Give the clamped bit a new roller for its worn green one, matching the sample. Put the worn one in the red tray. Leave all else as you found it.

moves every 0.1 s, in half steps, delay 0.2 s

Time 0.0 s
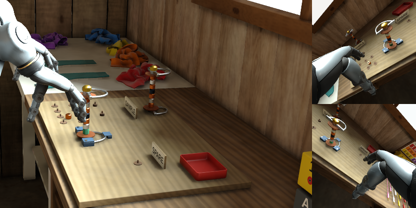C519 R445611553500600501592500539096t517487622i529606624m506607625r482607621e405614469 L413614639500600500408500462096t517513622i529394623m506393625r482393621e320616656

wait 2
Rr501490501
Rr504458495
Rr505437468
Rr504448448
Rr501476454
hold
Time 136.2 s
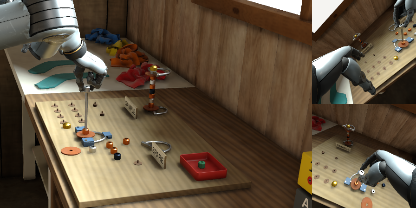C519 R458610614483594530595507532005t516531623i525560625m506545563r487542557e452542503 L415597664499600500403499478096t517513622i529394623m506393625r482393621e341623663

R499540498
R500566500e510528512
R498582501
R497588499
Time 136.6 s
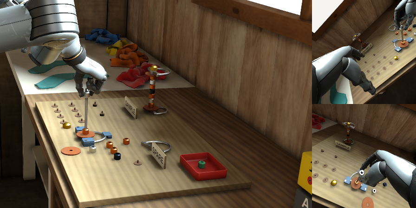C519 R458614614483594530595507532005t516531623i525560625m506545563r487542557e453544503 L415597664499600500403499478096t517513622i529394623m506393625r482393621e341623663

R497586499
R499568498
R499546498e504526510
R497522499
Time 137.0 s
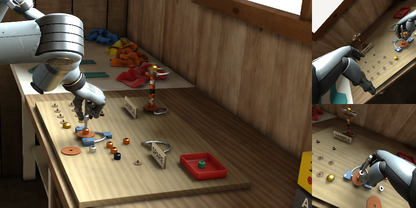C519 R458635614483594529595507532005t516531623i525560625m506545563r487542557e455555507 L415597664499600500403499478096t517513622i529394623m506393625r482393621e341623663

hold
hold
Rt504509498r500501500
hold
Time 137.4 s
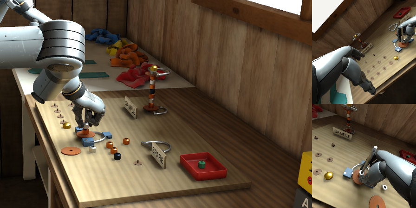C519 R458639614483594530595507532005t516531623i525561625m506545563r487542557e456558508 L415597664499600500403499478096t517513622i529394623m506393625r482393621e341623663

hold
Rt501505499i499495498
R498496501t499500500i500499500r500499500
Rt499499500i500501500
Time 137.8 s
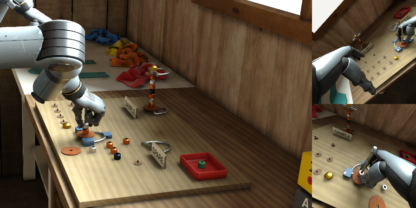C519 R458639614483594530595507532005t517531623i525561625m506545563r486543557e456558508 L415597664499600500403499478096t517513622i529394623m506393625r482393621e341623663

Rt500498500i500501500
Rt500498500i500502500
R502498496t500497500i500502500
R509494485t500494500i500507500m500499504r500499504
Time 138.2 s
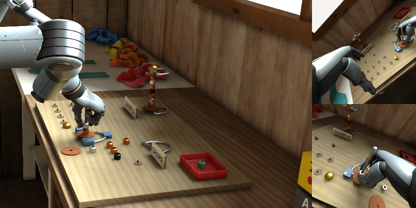C519 R458638614483594530595507532008t516529623i525563625m506545563r487542557e456558508 L415597664499600500403499478096t517513622i529394623m506393625r482393621e341623663

R519492474m500500506r500498506
R543494471m500500506r500498506
R567498472i500501500m500500506r500499506
R586504479m500500505r500500504e497492483
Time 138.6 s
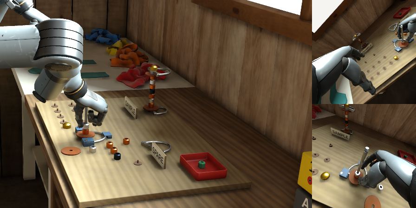C519 R461637611483594530595507532017t516524623i526569625m506544568r487540561e455557505 L415597664499600500403499478096t517513622i529394623m506393625r482393621e341623663

R593510486m500500504e499494498
R590510493500502500500r500500501
R580510492t501500500r500500501
R555514494m500500501
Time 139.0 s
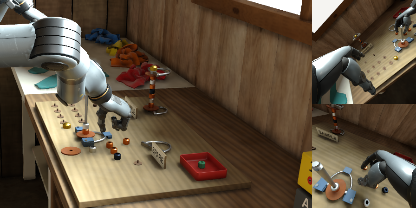C519 R479638607483594530595507532017t516523623i526570625m506544574r487540566e455556501 L415597664499600500403499478096t517513622i529394623m506393625r482393621e341623663

R528518496
R511514498
hold
hold
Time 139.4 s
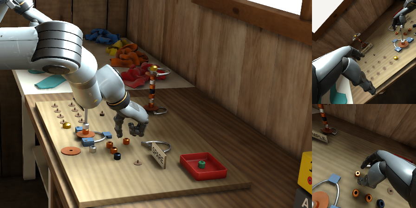C519 R489641606483594530595508531017t517523623i526570625m506544575r487540567e455558502 L415597664499600500403499478096t517513622i529394623m506393625r482393621e341623663

hold
hold
R496510509t500505500i500493499
R495522518
R496526517
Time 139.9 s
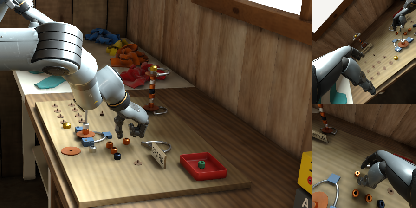C519 R490642606483594530595507531017t517523623i526570625m506544575r487540567e455558502 L415597664499600500403499478096t517513622i529394623m506393625r482393621e341623663

R498522508t500504500i500496500
R499514503i500497500
Rt500504500i500496500
R500502500t500501500i500499500
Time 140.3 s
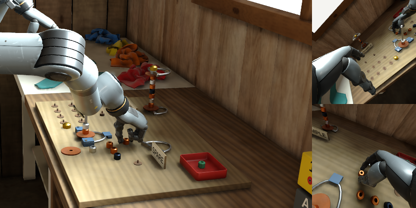C519 R489647609483594530595507531008t517529624i525562625m506544575r487540567e456562505 L415597664499600500403499478096t517513622i529394623m506393625r482393621e341623663

Rt500504499i499496499m500500499r500500499
Rt501508497i500492497m500500497r500500497
Rt501510497i499491497
Rt501510498i499490497m500500497r500500497
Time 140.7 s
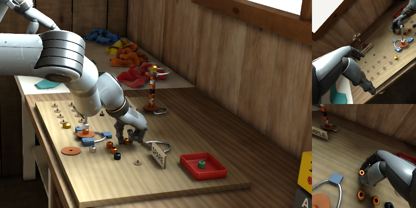C519 R489647609483594530595507531007t517530624i525561625m506544575r487540566e456563505 L415597664499600500403499478096t517513622i529394623m506393625r482393621e341623663

Rm500500497r500500497
R500496500m500500497r500500497
R497492499m500500497r500500497
R497476499e498478501
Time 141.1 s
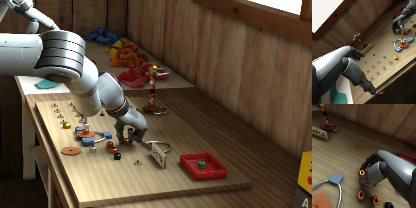C519 R489647609483594530595507531005t516531623i525560625m506544571r487540563e456563505 L415597664499600500403499478096t517513622i529394623m506393625r482393621e341623663

R492456498t503510497m500500497r500501497
R475434497
R454418494
R443412491m500500497r500501499e485440472
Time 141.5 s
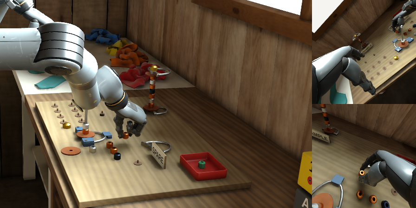C519 R487641609483594530595507531005t516531623i525560625m506544567r487541559e456559505 L415597664499600500403499478096t517513622i529394623m506393625r482393621e341623663

R437412490e481440474
R437412490e480446475
R438414492m500501499r500501499e478448476
R440422498
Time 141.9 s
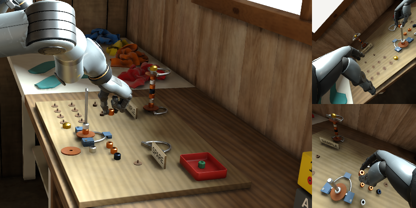C519 R475622607483594530595507531005t516531623i525560625m506544564r487542557e453548498 L415597664499600500403499478096t517513622i529394623m506393625r482393621e341623663

R443434507
R456460520
R472486527
R487498520
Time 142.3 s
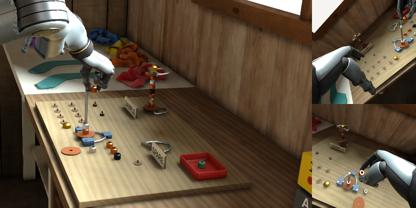C519 R462606607483594530595507531005t516531623i525560625m506545563r486543556e449538495 L415597664499600500403499478096t517513622i529394623m506393625r482393621e341623663

hold
R500500500
hold
hold
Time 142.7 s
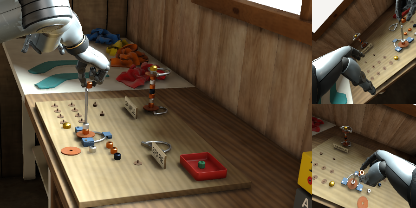C519 R460606610483594530595508531005t516531623i525560625m506545563r486543556e449537499 L415597664499600500403499478096t517513622i529394623m506393625r482393621e341623663

hold
Rt504509498
hold
hold
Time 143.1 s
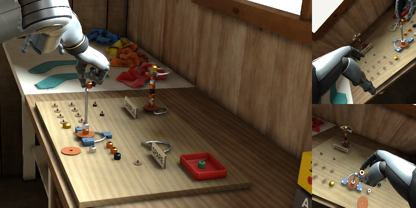C519 R459606610483594530595507531005t516531623i525560625m506545563r486543556e449537499 L415597664499600500403499478096t517513622i529394623m506393625r482393621e341623663

R498498501
R496498505
R494500509
R495500510
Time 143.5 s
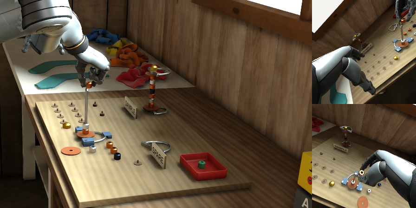C519 R459606610483594530595507531006t518531624i525560625m506545563r486543556e449537499 L415597664499600500403499478096t517513622i529394623m506393625r482393621e341623663

R495500510
R494500509
R493500507
R494500509e499494510
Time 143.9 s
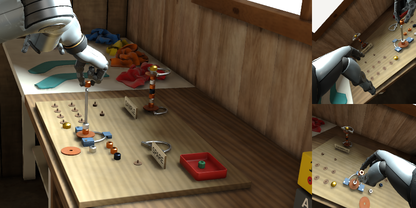C519 R458606613483594530595508531006t518531624i525560625m506545563r486543556e450537501 L415597664499600500403499478096t517513622i529394623m506393625r482393621e341623663

R495502508t501510497e499494510
hold
R500504500
R502504499
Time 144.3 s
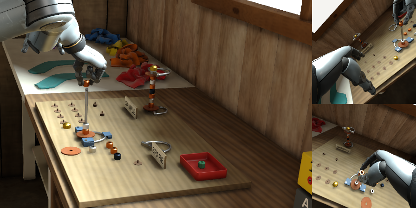C519 R457606614483594530595507531006t518531623i525560625m506545563r486543556e450537503 L415597664499600500403499478096t517513622i529394623m506393625r482393621e341623663

R502504499
hold
R500502500
R500504500
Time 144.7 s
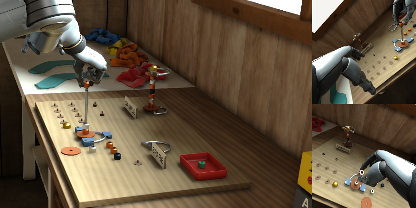C519 R457607614483594530595507531006t517531623i525560625m506545563r486543556e450537503 L415597664499600500403499478096t517513622i529394623m506393625r482393621e341623663

R500504500
R500504500
R500506500
R500506500
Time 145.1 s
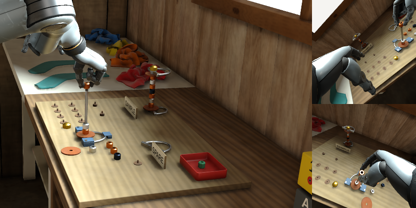C519 R457608614483594530595507531006t517531623i525560625m506545563r486543556e450537504 L415597664499600500403499478096t517513622i529394623m506393625r482393621e341623663

R499508498
R499510498
R500508500
R500500500
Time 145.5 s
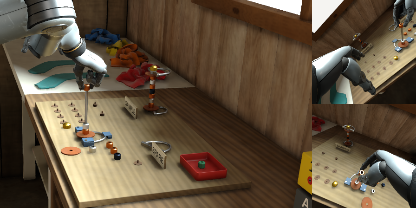C519 R457609614483594530595507531006t517531623i525560625m506545563r486543556e450538504 L415597664499600500403499478096t517513622i529394623m506393625r482393621e341623663

hold
R500500500
hold
hold
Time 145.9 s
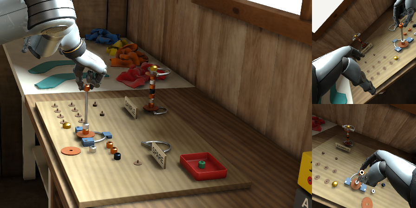C519 R457609614483594530595507531006t517531623i525560625m506545563r486543556e451539504 L415597664499600500403499478096t517513622i529394623m506393625r482393621e341623663

hold
hold
hold
R500502500
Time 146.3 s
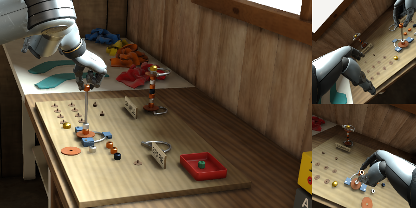C519 R457609614483594530595507531006t517531623i525560625m506545563r486543556e450539504 L415597664499600500403499478096t517513622i529394623m506393625r482393621e341623663

R500504500
R500506500
hold
R500500500
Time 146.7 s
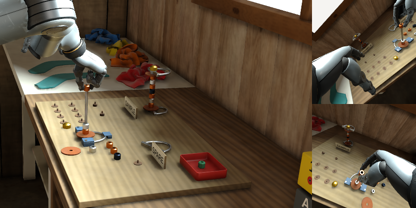C519 R457610614483594530595507531006t517531623i525560625m506545563r486543556e451539504 L415597664499600500403499478096t517513622i529394623m506393625r482393621e341623663

hold
hold
hold
hold
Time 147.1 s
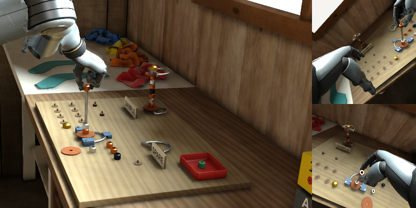C519 R457610614483594530595507531006t517531623i525560625m506545563r486543556e451539504 L415597664499600500403499478096t517513622i529394623m506393625r482393621e341623663

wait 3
R500502500
R500504500
hold
R500504500
hold
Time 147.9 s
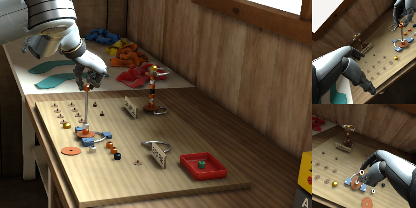C519 R457610614483594530595507531006t517531623i525560625m506545563r486543556e451539504 L415597664499600500403499478096t517513622i529394623m506393625r482393621e341623663

hold
R500520500
R500538500
R500556500t503509498i499489496
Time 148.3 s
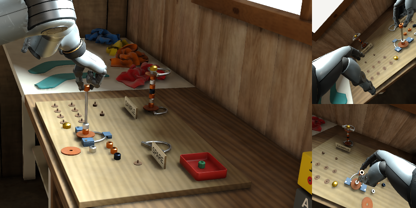C519 R457610614483594530595507531006t517531623i525560625m506545563r486543556e451539504 L415597664499600500403499478096t517513622i529394623m506393625r482393621e341623663

R497570499
R497576499e514542515
R497572499e511538514
R498556501
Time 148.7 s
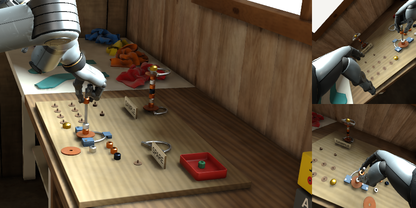C519 R457621614483594529595508531006t517531623i525560625m506545563r486543556e453546506 L415597664499600500403499478096t517513622i529394623m506393625r482393621e341623663

R497538499
R497518499
R497506499
hold
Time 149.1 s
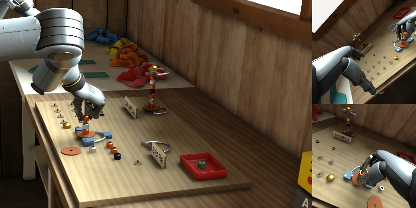C519 R458634614483594530595507531006t517531623i525560625m506545563r486543556e455553508 L415597664499600500403499478096t517513622i529394623m506393625r482393621e341623663

hold
R498496501t501505499i499495498
Rt500499500i500499500
Ri500501500
R499496498t500498500i500501500
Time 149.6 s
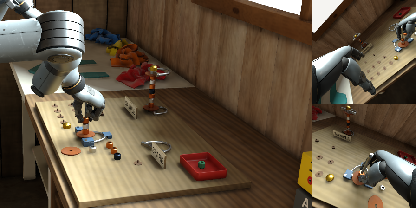C519 R458635614483594530595507531006t517531623i525561625m506545563r486543556e455554508 L415597664499600500403499478096t517513622i529394623m506393625r482393621e341623663

Rt500498500i500502500
R501498497t500497500i500502500
R508494486t500495500i500507500m500499504r500499504
R519492469t500495500m500498507r500499505
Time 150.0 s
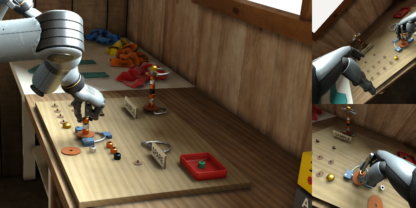C519 R457634614483594530595507531009t517529623i525563625m506545563r486543556e455553508 L415597664499600500403499478096t517513622i529394623m506393625r482393621e341623663

R535496450m500498507r500499505e492488446
R547502435i500501500m500500507r500499505e488490436
R554508428r500499505e485496431
R556516424m500501503r500499504e482500433
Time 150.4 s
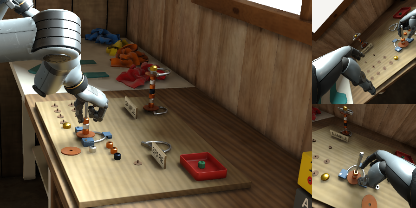C519 R461633608483594530595507531017t517524623i526570625m506543569r487542561e454552502 L415597664499600500403499478096t517513622i529394623m506393625r482393621e341623663

R558520423m500500502e479502437
R557518426e479504445
R557518429e480502453
R551516435
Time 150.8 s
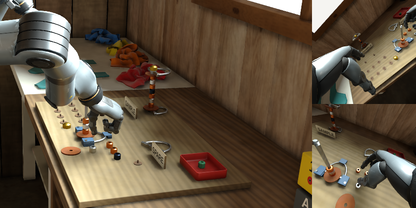C519 R474636592483594530595507531018t517523623i526570625m506544574r487540566e451552487 L415597664499600500403499478096t517513622i529394623m506393625r482393621e341623663

R533520455
R518522477
R507514493
hold
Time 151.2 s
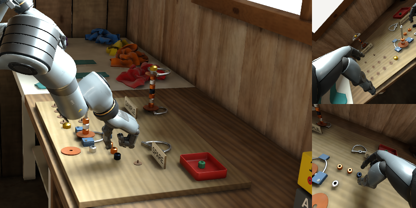C519 R484640579483594530595507531017t517523623i526570625m506544575r487540566e447553478 L415597664499600500403499478096t517513622i529394623m506393625r482393621e341623663

R498500501
hold
hold
hold
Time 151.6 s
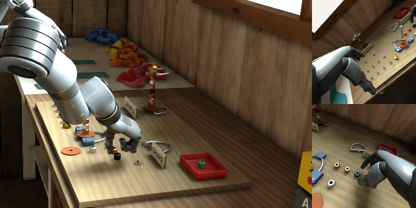C519 R485642578483594530595507531017t517523623i526570625m506544575r487540566e447554478 L415597664499600500403499478096t517513622i529394623m506393625r482393621e341623663

R496510509t500505500i499494500
R495522518500498500500
R495526515i499494500
R498522508t500504500i499494500
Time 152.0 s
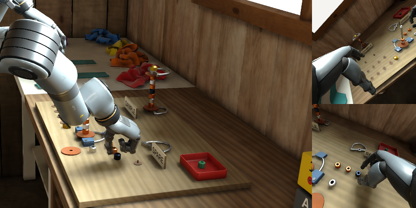C519 R484643579483594530595507531014t517525624i525567625m506544575r487540566e447554479 L415597664499600500403499478096t517513622i529394623m506393625r482393621e341623663

R499514503i499494500
Rt500504500i499493499
Rt500501500i500497499
Rt501505499i500494498m500500499r500500499
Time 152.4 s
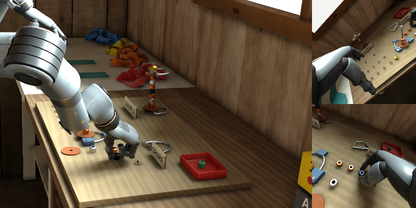C519 R484647581483594530595507532007t517529624i525561626m506544575r487540566e449558481 L415597664499600500403499478096t517513622i529394623m506393625r482393621e341623663

R500502500t501510497i499491496m500500497r500500497
Rt501511497i499490496
Rt501511497i499489496m500500497r500500497
Rt502511497m500500497r500500497
R500498500m500500497
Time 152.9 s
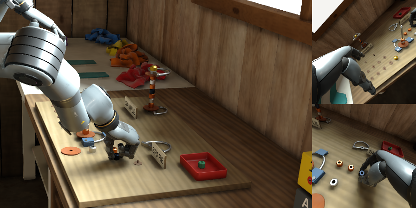C519 R484647581483594530595507532005t516530623i525559625m506544572r487540564e449558481 L415597664499600500403499478096t517513622i529394623m506393625r482393621e341623663

R500492500m500500497r500500497
R498478501
R494462506m500500497r500501497
R484444520e495462503
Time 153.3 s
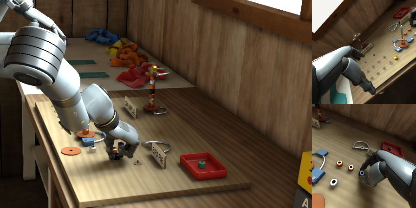C519 R484647581483594530595507532005t515530623i525559625m506544569r487540561e449558481 L415597664499600500403499478096t517513622i529394623m506393625r482393621e341623663

R470430535t503510497m500500497r500501498e497454514
R462426545
R457426548
R457426548t503510498m500501498r500501499
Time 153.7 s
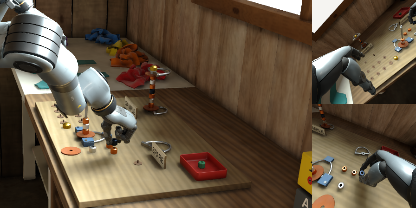C519 R481636585483594530595507532005t515530623i525559625m506544566r487541558e448551482 L415597664499600500403499478096t517513622i529394623m506393625r482393621e341623663

R458426550
R458426550e496456535
R458428550e495454536
R458440550e497464540
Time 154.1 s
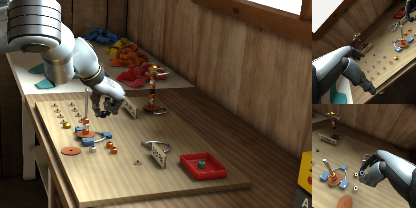C519 R471620595483594530595507532006t516530623i525559625m506545563r486542557e448543487 L415597664499600500403499478096t517513622i529394623m506393625r482393621e341623663

R463456549e501474542
R472476541
R481492531
R492500517
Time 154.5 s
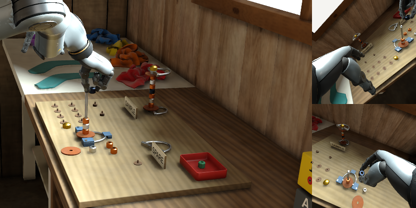C519 R462607606483594530595507532006t516530623i525559625m506545563r486542556e447535495 L415597664499600500403499478096t517513622i529394623m506393625r482393621e341623663

hold
hold
hold
hold
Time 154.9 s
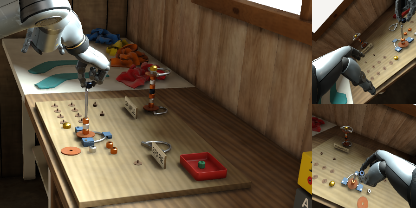C519 R460606611483594529595507532006t516530623i525559625m506545563r486542556e448534500 L415597664499600500403499478096t517513622i529394623m506393625r482393621e341623663

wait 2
R498500501
R496500505t504511497
R494500509
R495500510
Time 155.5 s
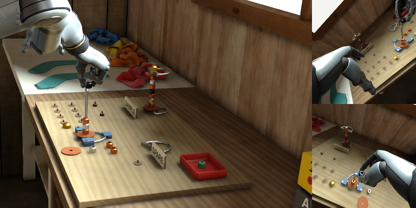C519 R460606610483594530595507532006t516530623i525559625m506545563r486542556e448534500 L415597664499600500403499478096t517513622i529394623m506393625r482393621e341623663

R495500510
R494500509
R495500508
R495500508
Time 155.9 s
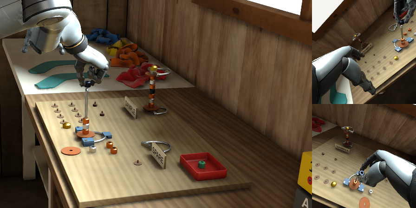C519 R458606613483594530595507532006t517530623i525559625m506545563r486542556e448534502 L415597664499600500403499478096t517513622i529394623m506393625r482393621e341623663

R495502508
hold
R501502502
R502504499
